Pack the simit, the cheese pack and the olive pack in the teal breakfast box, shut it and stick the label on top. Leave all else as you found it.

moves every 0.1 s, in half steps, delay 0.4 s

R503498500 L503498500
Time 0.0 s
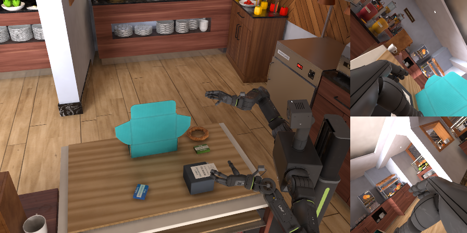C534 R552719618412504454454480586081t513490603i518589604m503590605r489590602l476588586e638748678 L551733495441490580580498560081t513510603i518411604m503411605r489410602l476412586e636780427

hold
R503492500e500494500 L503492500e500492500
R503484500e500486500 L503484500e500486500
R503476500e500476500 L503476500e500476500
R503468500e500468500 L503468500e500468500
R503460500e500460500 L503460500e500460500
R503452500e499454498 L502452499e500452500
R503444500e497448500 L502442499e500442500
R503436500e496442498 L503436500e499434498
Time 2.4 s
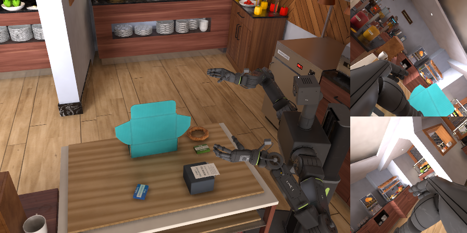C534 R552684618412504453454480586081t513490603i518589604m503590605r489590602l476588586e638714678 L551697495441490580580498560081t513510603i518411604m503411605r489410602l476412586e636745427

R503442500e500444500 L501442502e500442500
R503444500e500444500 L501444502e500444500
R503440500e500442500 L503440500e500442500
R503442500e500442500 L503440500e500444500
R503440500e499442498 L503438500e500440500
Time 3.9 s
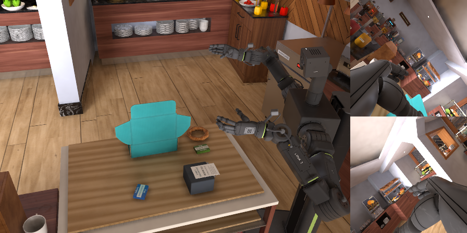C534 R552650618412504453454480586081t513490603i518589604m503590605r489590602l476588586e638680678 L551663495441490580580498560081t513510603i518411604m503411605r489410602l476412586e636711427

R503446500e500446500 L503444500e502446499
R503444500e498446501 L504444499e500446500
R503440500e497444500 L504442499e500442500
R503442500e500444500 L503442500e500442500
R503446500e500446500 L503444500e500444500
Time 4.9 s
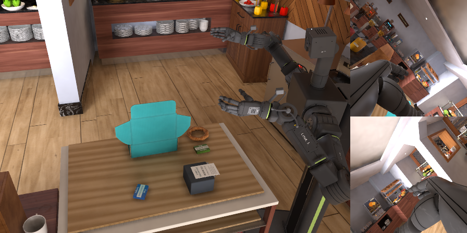C534 R552628618412504453454480586081t513490603i518589604m503590605r489590602l476588586e638658678 L551642495441490580580498559081t513510603i518411604m503411605r489410602l476412586e636689427

R503480500 L503480500
hold
hold
hold
hold
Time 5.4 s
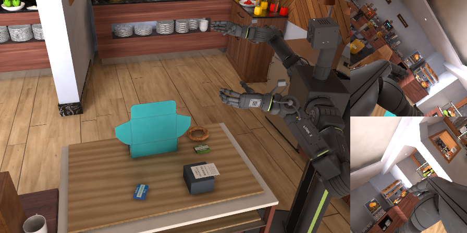C534 R552620618412504454454480586081t513490603i518589604m503590605r489590602l476588586e638649678 L551634495441490580580498560081t513510603i518411604m503411605r489410602l476412586e636681427

hold
R503502500496498498500
R499510496488492494500
R496522491478486487500
R492532486464478479500
R490544480450472473500
R491550474432466466500
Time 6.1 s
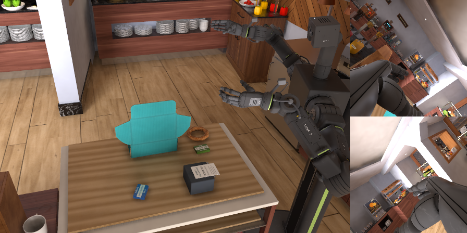C534 R552620618412504453453480586081t513490603i518589604m503590605r489590602l476588586e638648678 L551633495441490580580498560081t513510603i518411604m503411605r489410602l476412586e636680427

R495554466416462458500
R501552462398458451500
R508542461381458445500
R514528465363458438500
R518508474347460433500
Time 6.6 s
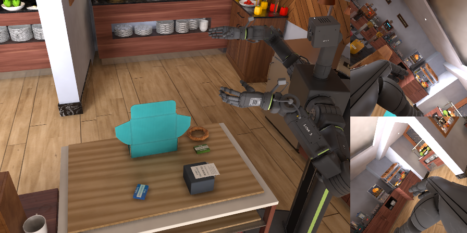C534 R550627614420501440440510579081t513490603i518589604m503590605r489590602l476588586e639651679 L551633495441490580580498560081t513510603i518411604m503411605r489410602l476412586e636680427

R519484488332464426500e518540511
R516462511319468423500e520542510
R507444540309474419500e522540509
R495434574300478417500
R483434608292484416500
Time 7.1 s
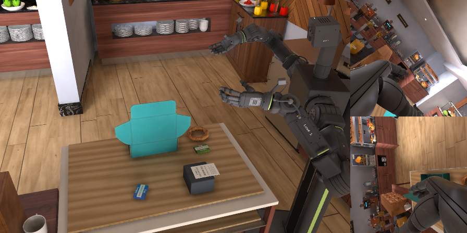C534 R551634606435471430443579520081t513490603i518589604m503590605r490590602l476588586e641657681 L551633495441490580580498559081t513510603i518411604m503411605r489410602l476412586e636680427

R470442643289488419500
R463462673285494421500
R458488694285500427500
R461520707287506433500
R467550710293514441500
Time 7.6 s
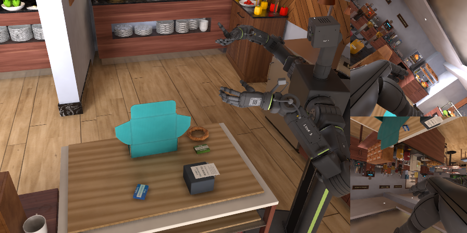C534 R551623616418447480492546412081t513490603i518589604m503590605r490590602l476588586e646664683 L551633495441490580580498559081t513510603i518411604m503411605r489410602l476412586e636680427

R479578701302522446500
R494602685311528452500
R509618661325534457500
R521626634337538460500
R531624607354542462500
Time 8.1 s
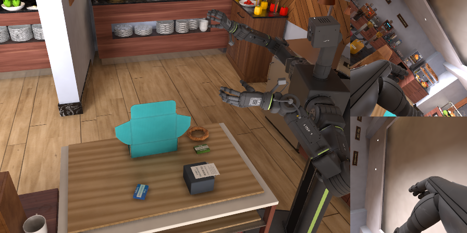C534 R542623655403505522483419444081t513490603i518589604m503590605r490590602l476588586e653668684 L551633496441490580580498559081t513510603i518411604m503411605r489410602l476412586e636680427

R536618581371542465500e518490497
R540606557389540469500e517486500 Le499500498
R542590539407536473500
R539574526424532475500
R534556515440526480500
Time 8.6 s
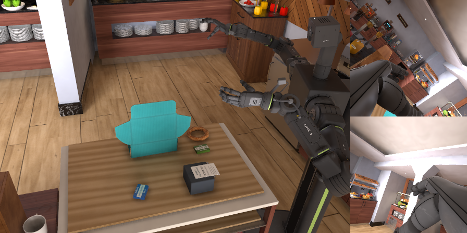C534 R543647686415553503458429557081t513490603i518589604m503590605r490590602l476588586e660667684 L551633496441490580580498559081t513510603i518411604m503411605r489410602l476412586e636680427

R526540508458518484500
R517524502474512489500
R510510500
hold
hold
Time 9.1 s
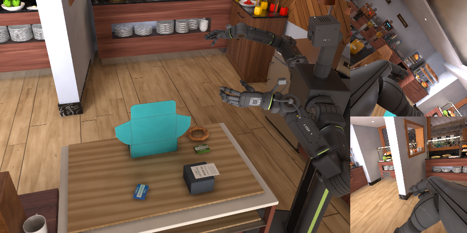C534 R551666694424563484470488594081t513490603i518589604m503590605r490590602l476588586e663665684 L551633496441490580580498559081t513510603i518411604m503411605r489410602l476412586e636680427

hold
hold
hold
R504498499
R506496498
hold
